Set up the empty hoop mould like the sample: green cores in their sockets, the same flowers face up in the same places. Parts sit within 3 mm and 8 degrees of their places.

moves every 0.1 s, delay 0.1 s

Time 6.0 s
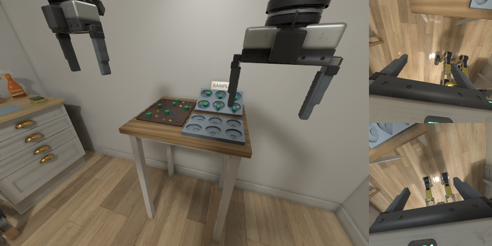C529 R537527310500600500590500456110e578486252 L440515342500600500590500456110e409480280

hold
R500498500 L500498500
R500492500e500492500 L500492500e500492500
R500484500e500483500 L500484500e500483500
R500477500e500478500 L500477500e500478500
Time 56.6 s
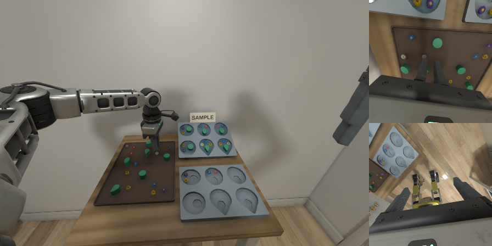C529 R564528280500600500590500456110e605489223 L467595366500600500489500401017e413530319

L452503523500494500500
L452504522500494501500
L454506521501493501500
L458508520501494500500
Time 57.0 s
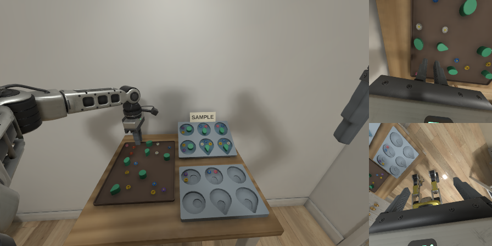C529 R564527280500600500590500456110e605489223 L446595376500600499499499400017e408531315

L468509515500496500500
L480509509500497501500
L492506505
L498502502
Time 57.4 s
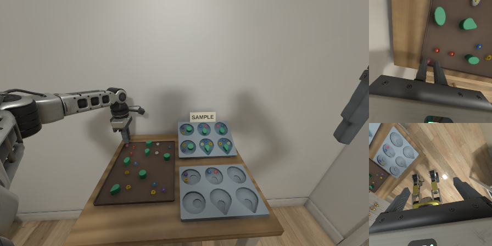C529 R564527280500600500590500456110e605489223 L432599382500600499506499400017e408533315

hold
hold
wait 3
L500505500
L501511500
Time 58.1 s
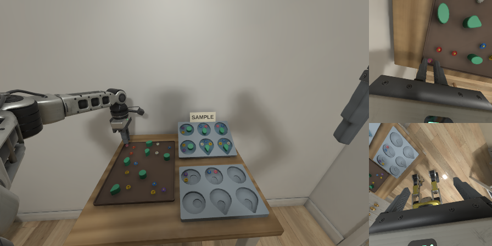C529 R564527280500600500590500456110e605489223 L431600383500600500507500400017e408533315

L501514500
L500513500e502501501
L500509500
L500505501
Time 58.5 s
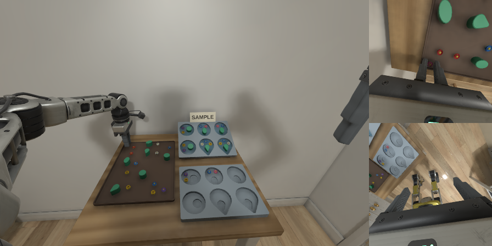C529 R564527280500600500590500456110e605489223 L431605382499600500506500400017e408535316

L500503500
hold
hold
hold
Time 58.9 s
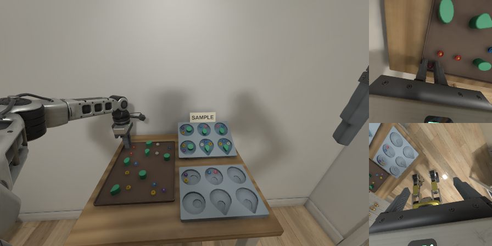C529 R564528280500600500590500456110e605489223 L431607383500600500506500400017e409535316

L500500500500500500496
hold
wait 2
L500497500
L500492500
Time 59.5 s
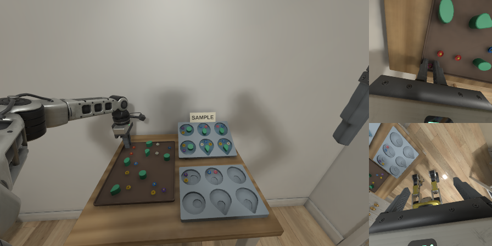C529 R564527280500600500590500456110e605489223 L431607383500600500506500400014e409535316

L504488499500501500500
L511486496500503500500
L523485492500506499500
L536486487500508500500
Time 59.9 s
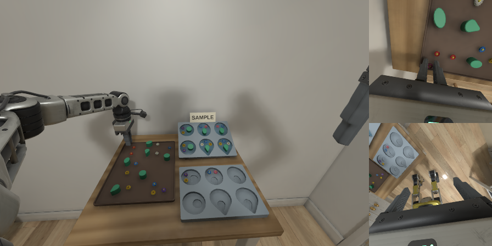C529 R564527280500600500590500456110e605489223 L435601381500600500503500400014e408534316

L545489484500509500500e507491504
L549491483500510500500
L549493482500510500500
L549494482500510500500
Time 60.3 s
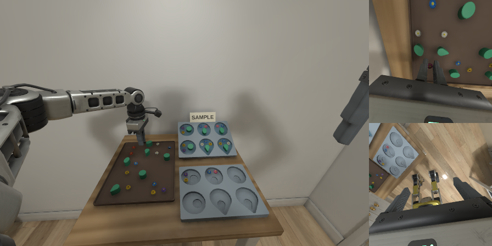C529 R564527280500600500590500456110e605489223 L454596375500600500489500401014e411530317

L550496482499510500500
L550497482499510499500
L550498482500509499500e525494511
L550498482500509500500e529492511
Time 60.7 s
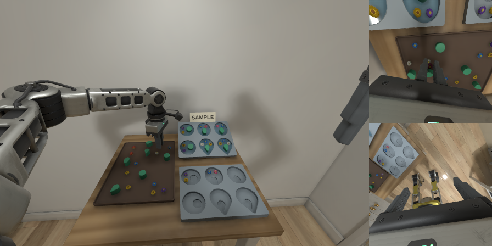C529 R564527280500600500590500456110e605489223 L476595367500600500475500403014e419529321

L550497482500510500500
L550499482500510500500
L549500482500509500500
L549500482500510500500
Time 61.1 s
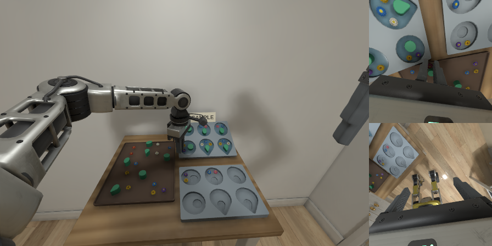C529 R564527280500600500590500456110e605489223 L497594359500600500461500408014e432527326

L550500482500510499500e539498505
L550501482500509499500e542498503
L549502482500509500500e542500500
L549503482500510500500e544504498
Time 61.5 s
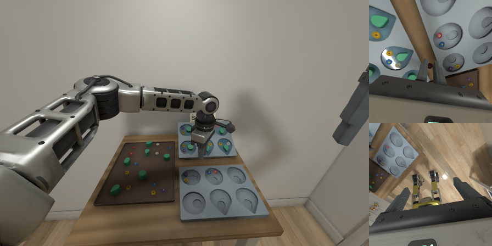C529 R564528280500600500590500456110e605489223 L519595351500600500448500414014e449527328

L549504483500510500500e544506495
L546505484500510499500e543506493
L538507486500508499500
L526508490500505500500
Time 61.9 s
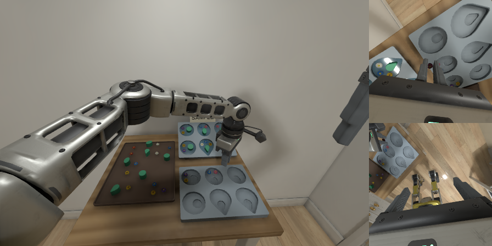C529 R564527280500600500590500456110e605489223 L539596344500600500436500423014e469529326

L515507495500503500500
hold
L501501500
hold
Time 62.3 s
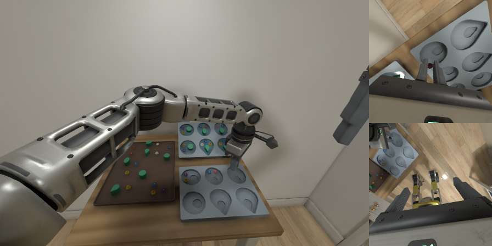C529 R564527280500600500590500456110e605489223 L545599342500600500433499426014e476532324

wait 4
L499505500
L499511500
L500514500
L500514500
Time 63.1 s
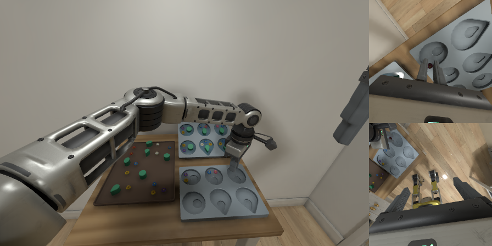C529 R564527280500600500590500456110e605489223 L545601342500600500433500426014e476533324

L500510500
L500506501
hold
hold
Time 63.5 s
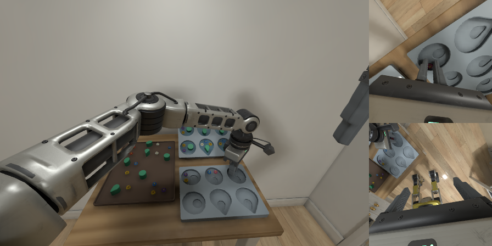C529 R564527280500600500590500456110e605489223 L545605342500600500433500426014e477535324

hold
L500500499500500500503
hold
L500497500
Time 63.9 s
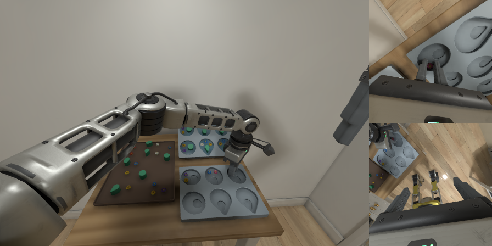C529 R564527280500600500590500456110e605489223 L545606342500600500433500426017e477535324

L500491501
L496485502500499500500
L489482503500497500500e487485503
L477481505500496500500
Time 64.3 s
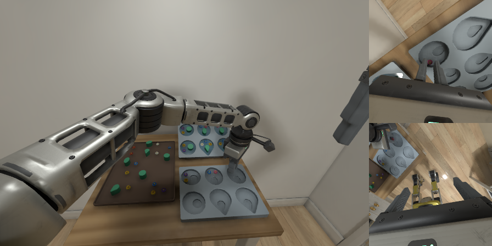C529 R564527280500600500590500456110e605489223 L543601342500600500434500425017e475534325

L463481509500494500500
L453483514500493500500
L450485518500493500500
L450489521500493500500e455493502
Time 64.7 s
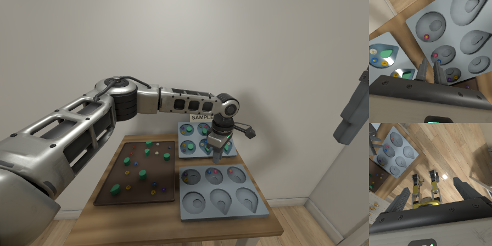C529 R564527280500600500590500456110e605489223 L527593347500600500441500419017e461528328

L450492524499493500500e459493499
L451495527499493500500
L452497530500493501500
L454500532500492501500
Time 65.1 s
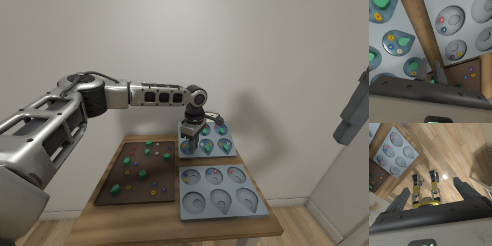C529 R564527280500600500590500456110e605489223 L505590358501600500450500413017e442526328

L456503533500492500500
L460508535500493500500e487505498
L464514535500493500500e494505499
L473518528500494501500e499509500
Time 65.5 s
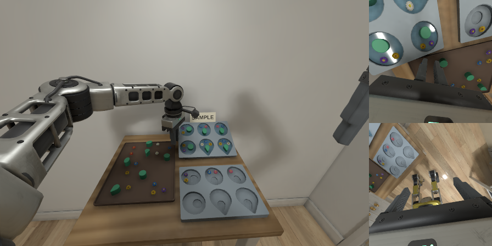C529 R564527280500600500590500456110e605489223 L487592373500600500460500408017e433528326

L484520517501496501500
L494516508501498500500
hold
hold
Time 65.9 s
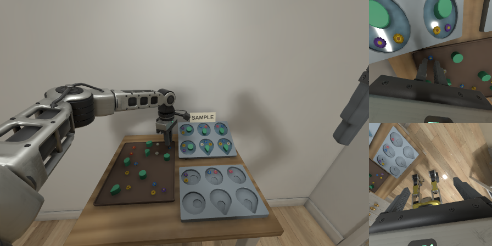C529 R564527280500600500590500456110e605489223 L481600379500600500465500406017e433532327

L501500500
hold
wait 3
L500505500500500500506
L500511500
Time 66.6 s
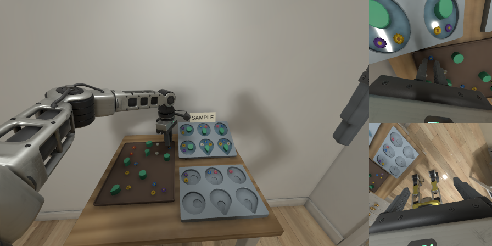C529 R564527280500600500590500456110e605489223 L481600379500600500465500406017e433532327

L500514500
L500513500
L500509500
L500506500
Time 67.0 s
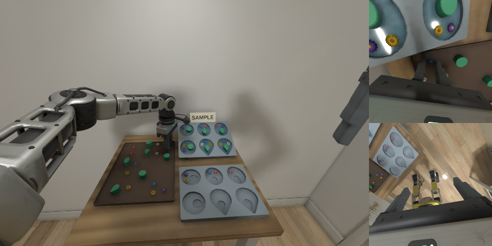C529 R564527280500600500590500456110e605489223 L481605379500600500465500406023e433535327

hold
hold
hold
L500500500500500500490
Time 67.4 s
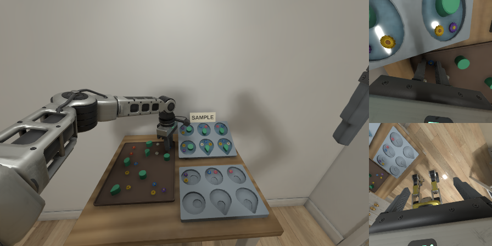C529 R564527280500600500590500456110e605489223 L481606379500600500465500406023e434535327

hold
L500500500500500500497
hold
L500497500
L500492500500500500496
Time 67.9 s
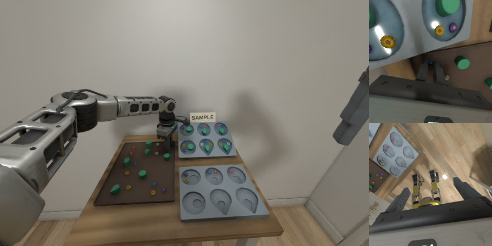C529 R564527280500600500590500456110e605489223 L481606379500600500465500406013e434535327

L501486498500500500509
L503482493500501500500
L509479484500502500500
L516478472500502500500e493484497
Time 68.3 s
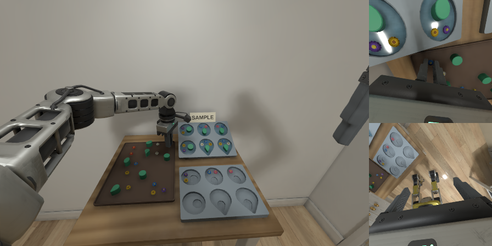C529 R564527280500600500590500456110e605489223 L482600377500600500464500407014e432533327

L524481464499503500500
L530486461499503500500
L535491462499503500500
L538495464500503500500
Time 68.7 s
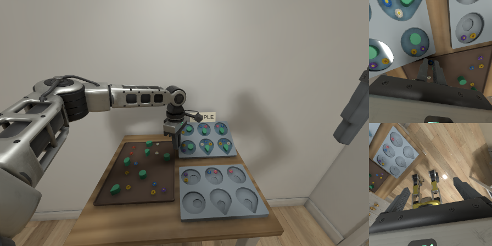C529 R564527280500600500590500456110e605489223 L493592362500600500461500408014e431527326

L541497467500503500500e524492504
L544499471
L546500475499502500500
L548503479500503500500
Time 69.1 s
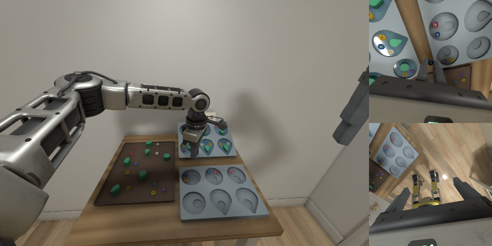C529 R564527280500600500590500456110e605489223 L511592348500600500457500410014e441525328

L549504484500503500500
L551506488500503499500e548503497
L550508492500503499500
L548510496500503500500
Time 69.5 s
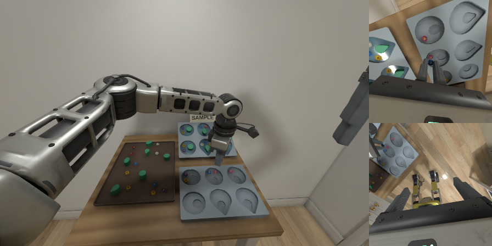C529 R564528280500600500590500456110e605489223 L533594342500600500453500412014e461527328

L539511499
L526511501501502499500
L514508502
L505504502
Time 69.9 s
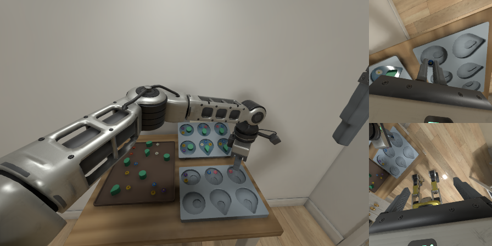C529 R564528280500600500590500456110e605489223 L548598341500600500450500413014e478531324

L501501501
hold
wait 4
L500506500
L500512500
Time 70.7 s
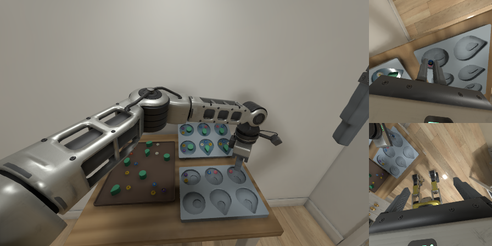C529 R564528280500600500590500456110e605489223 L548599341500600500450500413014e479532323

L500515500
L500513500
L500510500
L500507500
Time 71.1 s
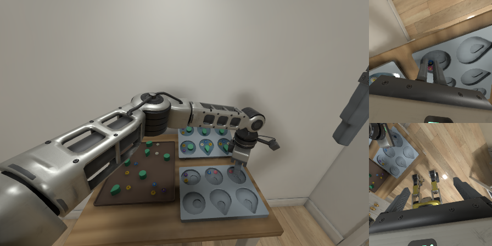C529 R564528280500600500590500456110e605489223 L548604341500600500450500413014e480535323

L500503500
hold
hold
L500500500500500500510
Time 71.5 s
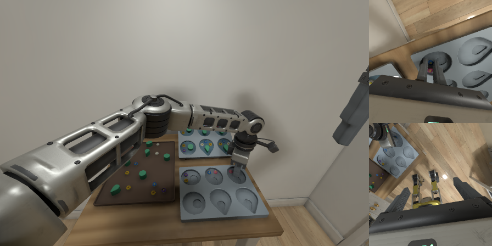C529 R564528280500600500590500456110e605489223 L548606341500600500450500413014e480536323

L500500500500500500503
L500497500
L500493500e502493500
L500492500
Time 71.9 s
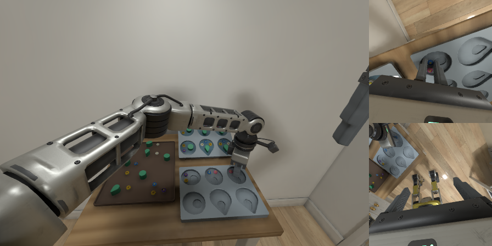C529 R564528280500600500590500456110e605489223 L548606341500600500450500413017e480536323

hold
hold
hold
L500500500500500500483
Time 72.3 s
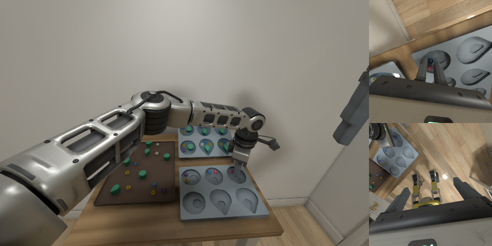C529 R564527280500600500590500456110e605489223 L548603341500600500450500413017e480534323

hold
hold
hold
L500499498
L498499493
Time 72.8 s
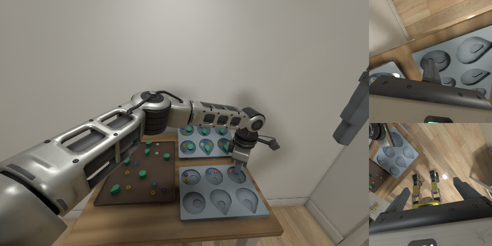C529 R564527280500600500590500456110e605489223 L548603341500600500450500413000e480534323

L497499489
L497500489
L498503492
L499507496
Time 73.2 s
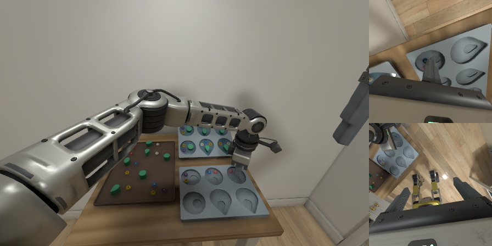C529 R564527280500600500590500456110e605489223 L547603337500600500450501413000e478533324

L500508500
L502505505
L504502507
L504500506
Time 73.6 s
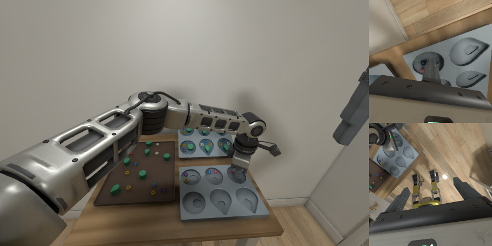C529 R564527280500600500590500456110e605489223 L547606337500600500450500413000e478535324

L502500504
hold
L500497499
L500492498
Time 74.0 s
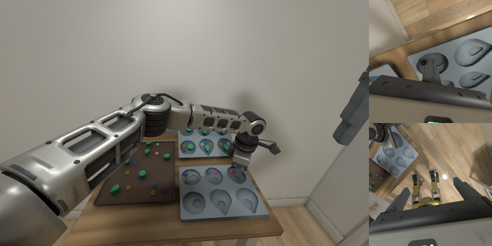C529 R564527280500600500590500456110e605489223 L548606339500600500450500413000e480535323

L499491498
hold
hold
hold
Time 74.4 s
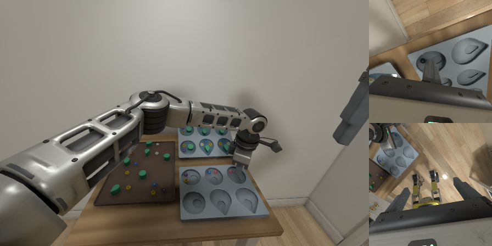C529 R564527280500600500590500456110e605489223 L548603338500600500450500413000e479534323

L497495500500500500523
L490490499
L476486497e475486508
L463487495e462484510
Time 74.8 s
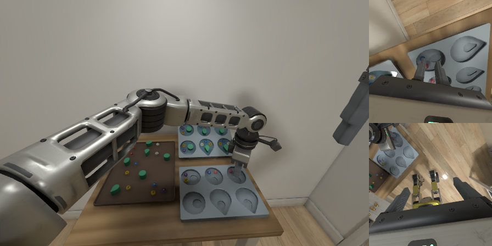C529 R564528280500600500590500456110e605489223 L546601338500600500450501413023e476533324

L453488494e452487510
L448491493e448490507
L446494492e448492503
L446496492499500501500e448495499
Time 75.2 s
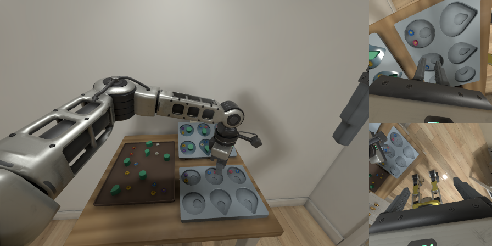C529 R564528280500600500590500456110e605489223 L528596336501600501450501413023e457527328

L446497493e447496495
L446498493e447498491
L446499493e447500487
L446500493e448503483
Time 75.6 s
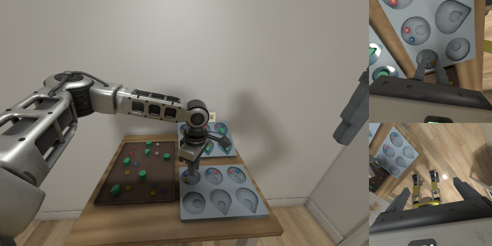C529 R564527280500600500590500456110e605489223 L504594332500600500450500413023e434525326

L446501493e446505478
L446502492
L446503493
L446504493
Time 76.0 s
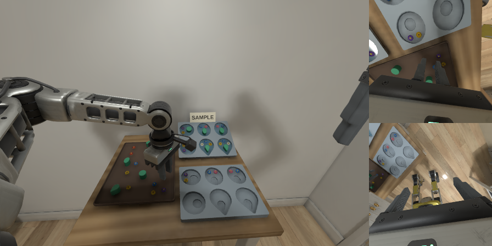C529 R564527280500600500590500456110e605489223 L481594329500600500450500413023e411527317

L448506493
L453508494
L465510495
L478510497
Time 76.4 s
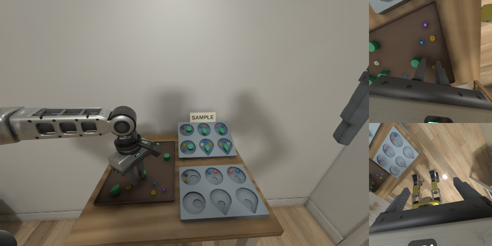C529 R564527280500600500590500456110e605489223 L459597326500600500450500413023e392534300

L490506499
hold
hold
L500500500
hold
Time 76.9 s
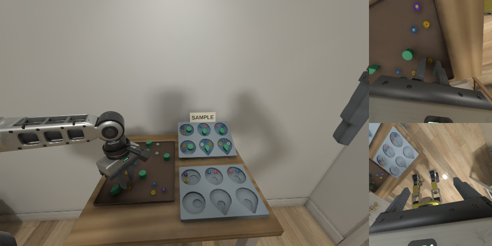C529 R564527280500600500590500456110e605489223 L453600325500600500450500413023e388536295

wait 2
L500506500
L500511500
L499513500
L499512500
